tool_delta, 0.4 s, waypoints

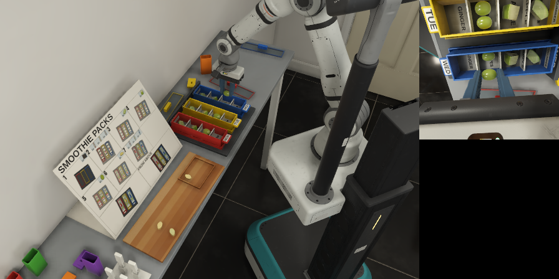R 66 1069 1178, 0 100 0, -89 0 45, 27. Base. Camera 2003, 0 75 66, 100 0 0

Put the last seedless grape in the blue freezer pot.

R500500513500500500499 B500500500
